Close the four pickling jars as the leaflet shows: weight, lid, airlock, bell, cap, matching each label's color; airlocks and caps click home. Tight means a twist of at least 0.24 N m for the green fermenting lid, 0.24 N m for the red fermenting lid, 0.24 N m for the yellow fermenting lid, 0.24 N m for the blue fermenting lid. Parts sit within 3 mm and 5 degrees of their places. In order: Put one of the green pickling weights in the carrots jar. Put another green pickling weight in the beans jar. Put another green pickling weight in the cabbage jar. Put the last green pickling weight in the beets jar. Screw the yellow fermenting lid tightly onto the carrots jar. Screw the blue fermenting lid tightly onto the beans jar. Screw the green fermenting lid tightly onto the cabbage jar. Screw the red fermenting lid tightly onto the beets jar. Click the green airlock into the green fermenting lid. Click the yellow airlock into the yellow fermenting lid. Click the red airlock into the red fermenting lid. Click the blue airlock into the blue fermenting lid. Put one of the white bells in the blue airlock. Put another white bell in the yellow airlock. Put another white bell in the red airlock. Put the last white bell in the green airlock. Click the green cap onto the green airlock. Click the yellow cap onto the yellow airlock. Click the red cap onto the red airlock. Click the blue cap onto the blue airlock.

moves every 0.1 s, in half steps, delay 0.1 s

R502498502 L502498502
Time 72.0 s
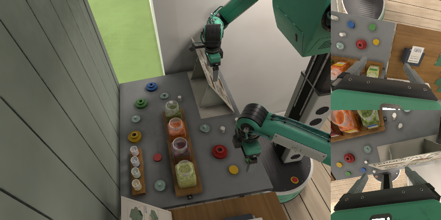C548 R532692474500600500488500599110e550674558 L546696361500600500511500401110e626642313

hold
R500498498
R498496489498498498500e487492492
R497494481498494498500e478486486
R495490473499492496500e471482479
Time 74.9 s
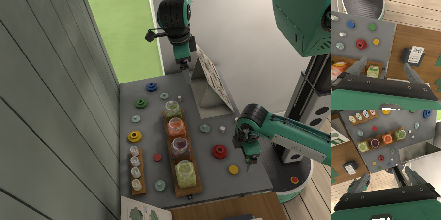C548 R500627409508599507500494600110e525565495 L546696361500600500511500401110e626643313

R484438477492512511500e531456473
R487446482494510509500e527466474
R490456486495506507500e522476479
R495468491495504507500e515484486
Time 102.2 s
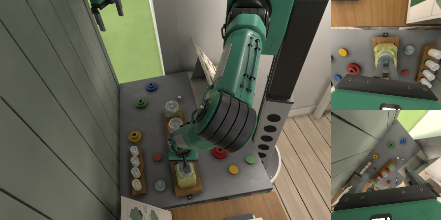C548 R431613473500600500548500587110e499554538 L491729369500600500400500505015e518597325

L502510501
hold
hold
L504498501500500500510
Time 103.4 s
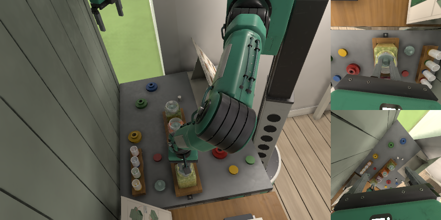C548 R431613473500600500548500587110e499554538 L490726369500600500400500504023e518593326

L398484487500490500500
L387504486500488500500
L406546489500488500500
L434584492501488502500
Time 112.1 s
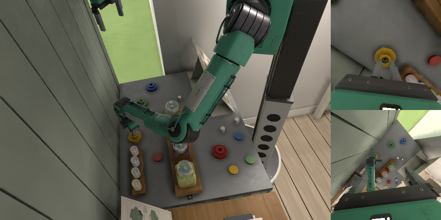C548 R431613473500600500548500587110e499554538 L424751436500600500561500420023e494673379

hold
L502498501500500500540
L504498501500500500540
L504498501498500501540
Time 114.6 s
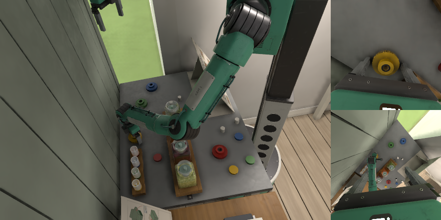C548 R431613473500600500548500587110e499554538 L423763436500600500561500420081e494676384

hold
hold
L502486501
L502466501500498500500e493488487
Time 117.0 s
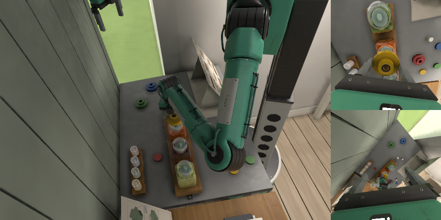C548 R431613473500600500548500587110e499554538 L482717426500600500597500478073e525660344

hold
L505512511
L506526517
L504532514
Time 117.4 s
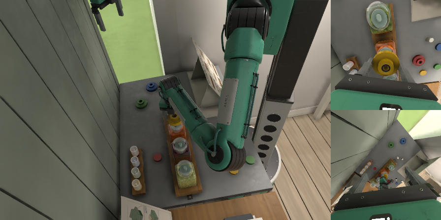C548 R431613473500600500548500587110e499554538 L483719428500600500597500477073e525661344

L502534506
L502528501
L504522499
L504514499
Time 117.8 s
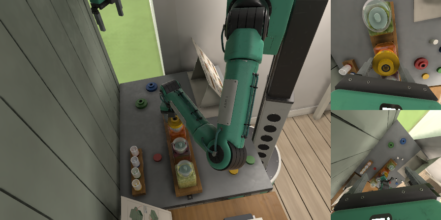C548 R431613473500600500548500587110e499554538 L483726429500600500597500478073e527665347

L502508501
hold
hold
hold
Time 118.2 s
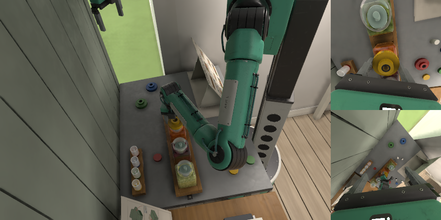C548 R431613473500600500548500587110e499554538 L483727428500600500597500477073e527665347

L502500501500520500500
L502500501500556500500
L502500501500582500500
L502500501500592500500
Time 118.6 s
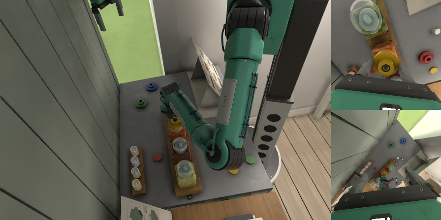C548 R431613473500600500548500587110e499554538 L483727428500600500583500444073e523662345

L502502501500592500500
L502502501500590500500
L502500501500590500500
L502500501500592500500
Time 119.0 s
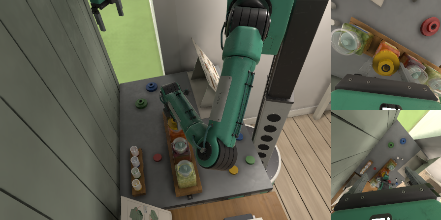C548 R431613473500600500548500587110e499554538 L483728428500600500528500404073e517656343

L502500501500592500500
L502500501500590500500
L502500501498590501500
L502500501498592501500
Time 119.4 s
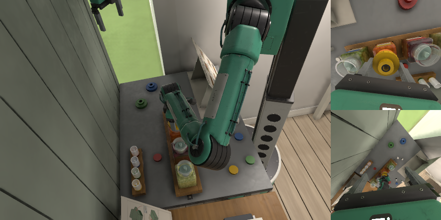C548 R431613473500600500548500587110e499554538 L483728429500600500460500408073e512651343

L502502501500592500500
L502500501498590501500
L502500501498590501500
L502500501498592501500
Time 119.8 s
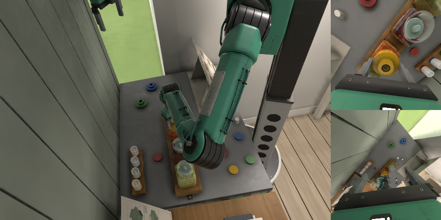C548 R431613473500600500548500587110e499554538 L483728429500600500411500455073e508648342

L502500501498592501500
L502500501498590501500
L502500501498590501500
L502502501498592501500
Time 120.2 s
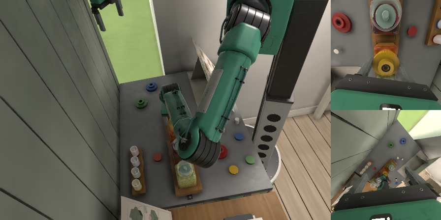C548 R431613473500600500548500587110e499554538 L483728429500600501403500523073e505644342

L502500501498592501500
L502500501498592501500
L502500501498590501500
L502502501498590501500
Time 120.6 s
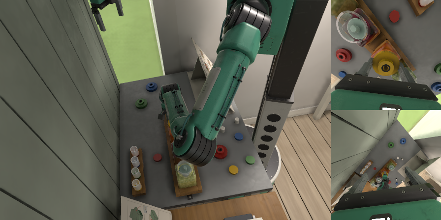C548 R431613473500600500548500587110e499554538 L483728429500600501440500580073e502642343

L501500502498592501500
L501500502498592501500
L501500502498590501500
L501500502498590501500
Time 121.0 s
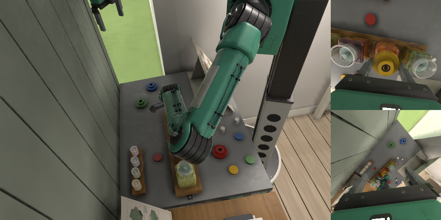C548 R431613473500600500548500587110e499554538 L483728429501600500504500600073e499639343

L501500502499592502500
L501500502499592502500
L502500501498592501500
L502500501498590501500
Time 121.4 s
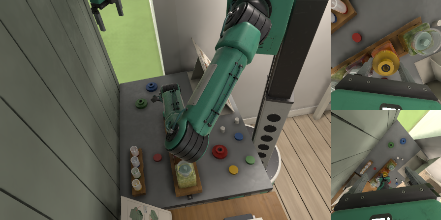C548 R431613473500600500548500587110e499554538 L483728429500600500568500574073e497637344

L502500501498576501500
L502500501498542501500
hold
hold
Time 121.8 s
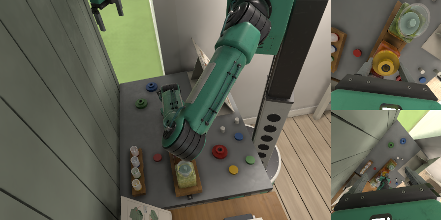C548 R431613473500600500548500587110e499554538 L483728429500600500589500545073e495636344

L502500501498500501515
hold
hold
hold
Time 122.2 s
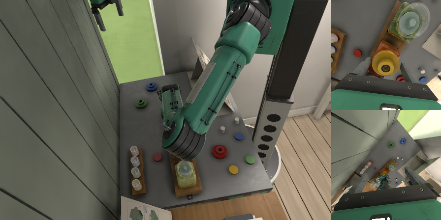C548 R431613473500600500548500587110e499554538 L483729429500600500589500545088e495636344

L502498499501496502500
L502498499501466502500
L502498501500430500500
L502498501500410500500
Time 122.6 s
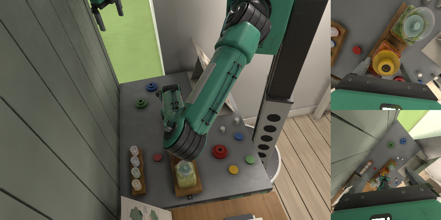C548 R431613473500600500548500587110e499554538 L483729429500600500574500567088e496637344

L504498501501404502500
L502498501501404502500
L502498501500406500500
L502498501500406500500
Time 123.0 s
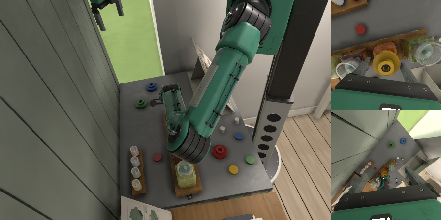C548 R431613473500600500548500587110e499554538 L483729428500600500511500599088e499640343

L502498501501404502500
L502498501501404502500
L502498501500404500500
L502498501500404500500
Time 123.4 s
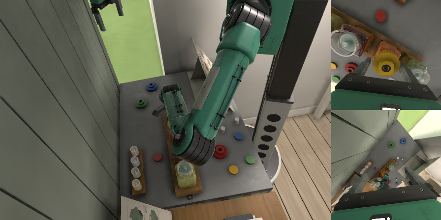C548 R431613473500600500548500587110e499554538 L483729428500600500442500581088e502643343

L502500501500406500500
L502500501500406500500
L502498501498408501500
L502498501498436501500
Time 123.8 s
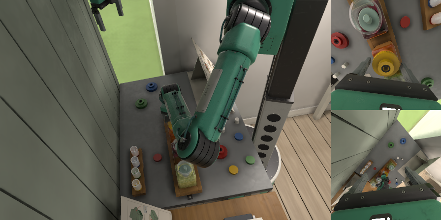C548 R431613473500600500548500587110e499554538 L483729428500600500403500523088e506646343

hold
L502498501501496502500
hold
hold
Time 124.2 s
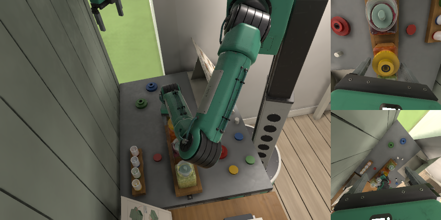C548 R431613473500600500548500587110e499554538 L483729429500600500401500512088e506647343

L504498501500500500472
hold
L502498501
hold
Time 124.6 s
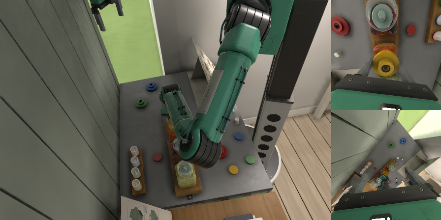C548 R431613473500600500548500587110e499554538 L483729428500600500401500512073e506647343

L502500501
L502502501
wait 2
L502504501500504500500
L502502501500532500500
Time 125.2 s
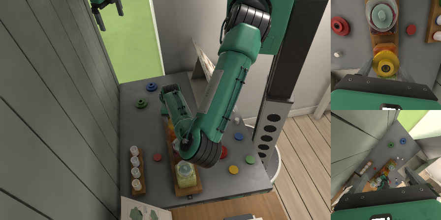C548 R431613473500600500548500587110e499554538 L483729428500600500401500512073e506647343

L502502501500568500500
L502502501499586498500
L502502501499592498500
L504500501499592498500
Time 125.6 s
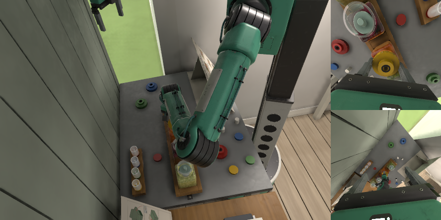C548 R431613473500600500548500587110e499554538 L483729429500600500424500565073e504644343

L504500501498592499500
L504502501498592499500
L504502501498592499500
L504502501498590499500
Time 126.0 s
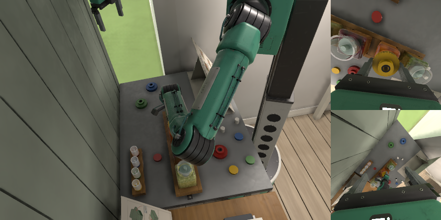C548 R431613473500600500548500587110e499554538 L483729429500600501484499599073e501641343

L504500501498590499500
L504500499498592499500
L504500499498590501500
L504502499498574501500
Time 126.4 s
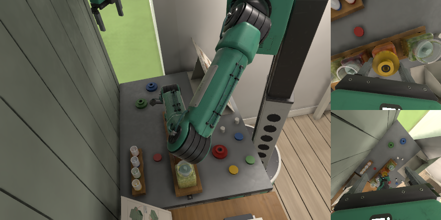C548 R431613473500600500548500587110e499554538 L483729429500600501550499587073e498639343

L504502499496554501500
L504500499498530501500
L502500499498512501500
hold
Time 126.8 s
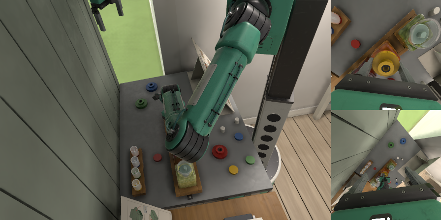C548 R431613473500600500548500587110e499554538 L483729429500600501570499572073e497638344

hold
L502498501500500500515
hold
hold
hold
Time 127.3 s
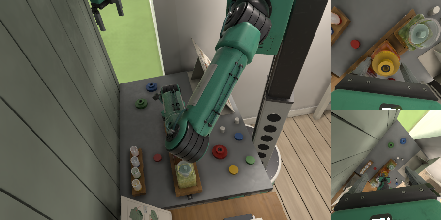C548 R431613473500600500548500587110e499554538 L483729429500600501570499572088e497638344

L502490501
L502470499496502501500
L500452508496494501500
L493446529500470500500
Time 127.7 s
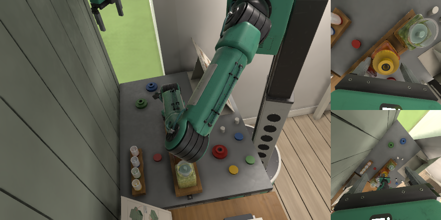C548 R431613473500600500548500587110e499554538 L483725429500600500570500571088e497636343

L482452552500448500500
L474470575500434500500
L468488591500428500500
L467498595500426500500
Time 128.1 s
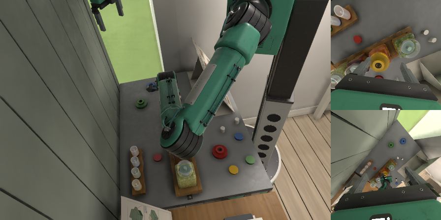C548 R431613473500600500548500587110e499554538 L478717441500600500536500593088e490645353

L467504595501424502500
L468508593501424502500
L470508590500424500500
L468510591500424500500
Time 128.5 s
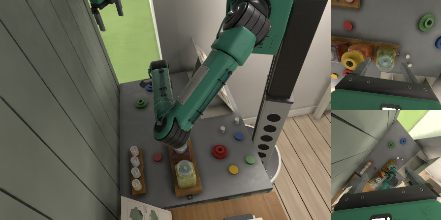C548 R431613473500600500548500587110e499554538 L470718462500600500479500598088e484659372

L468512593499424502500
L468514593499426502500
L468514593501426502500
L468516591501424502500
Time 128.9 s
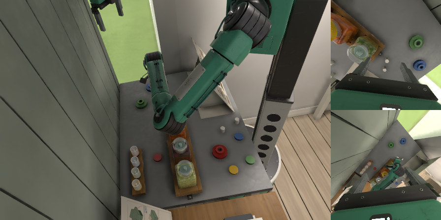C548 R431613473500600500548500587110e499554538 L462721482500600499429501570088e482670394

L469518589501424502500
L469520589501426502500
L469524589501426502500
L467526589501424502500
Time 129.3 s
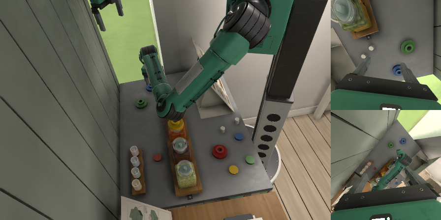C548 R431613473500600500548500587110e499554538 L455726502501600500402501520088e484676416

L467530589501424502500
L469534587501424502500
L472542582501426504500
L474552575501426504500
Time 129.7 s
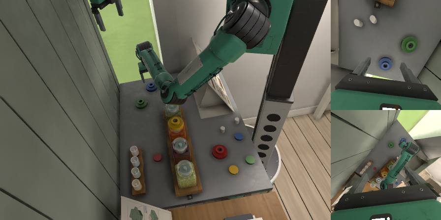C548 R431613474500600500548500587110e499554538 L448733521501600500407501463088e488677440

L477560562501428502500
L484560541501438502500
L493554520499452504500
L497542505501470504500
